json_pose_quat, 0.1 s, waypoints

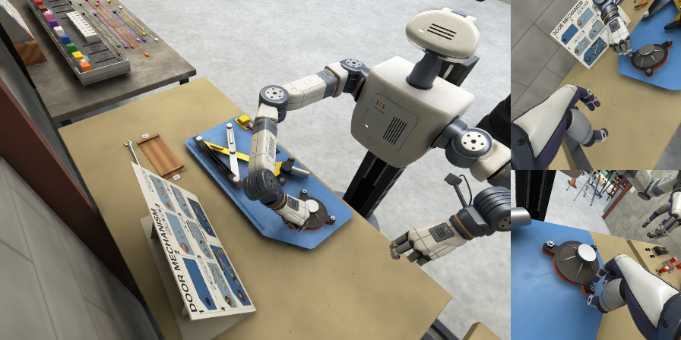R 545 32 54, -5 5 -100, -71 70 7, 15, tips 15 26 124, 15 68 126, 6 44 74, -10 40 66, -21 39 59. L 421 299 162, 0 -1 -100, -91 42 0, 47, tips 15 -16 124, 24 -78 125, 6 -78 125, -10 -41 66, -21 -39 60. Base. Camera 943 270 826, -43 -47 -77, -79 62 6
{"right": {"position": [0.545, 0.032, 0.054], "rotation": [0.014, 0.383, -0.923, -0.031], "gripper": 0.015, "thumb": [0.015, 0.026, 0.124], "index": [0.015, 0.068, 0.126], "middle": [0.006, 0.044, 0.074], "ring": [-0.010, 0.040, 0.066], "little": [-0.021, 0.039, 0.059]}, "left": {"position": [0.421, 0.299, 0.162], "rotation": [0.002, 0.536, -0.844, 0.002], "gripper": 0.047, "thumb": [0.015, -0.016, 0.124], "index": [0.024, -0.078, 0.125], "middle": [0.006, -0.078, 0.125], "ring": [-0.010, -0.041, 0.066], "little": [-0.021, -0.039, 0.060]}, "base": [0.000, 0.000, 0.000]}

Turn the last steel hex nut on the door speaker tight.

{"right": {"rotation": [0.014, 0.379, -0.925, -0.031], "gripper": 0.009, "thumb": [0.015, 0.030, 0.124], "index": [0.015, 0.062, 0.126], "middle": [0.006, 0.043, 0.072], "ring": [-0.010, 0.040, 0.065], "little": [-0.021, 0.039, 0.060]}, "base": [0.000, 0.000, 0.001]}
